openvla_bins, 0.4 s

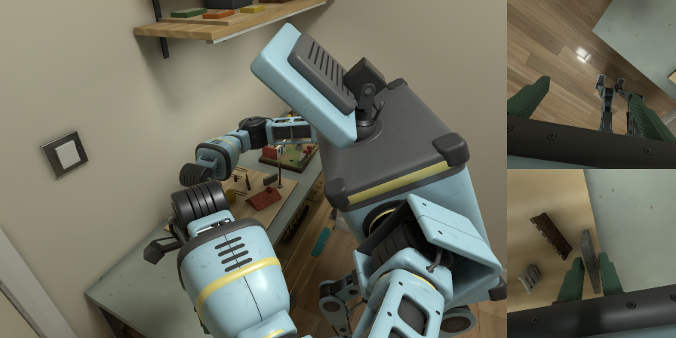R -148 194 950, 4 82 57, -47 51 -72, 22. L -67 230 555, 5 83 55, 9 -56 83, 110. Base. Camera 741, -4 -83 -56

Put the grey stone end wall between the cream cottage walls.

128 128 128 128 127 127 0 128 128 128 128 128 128 255 128 128 128
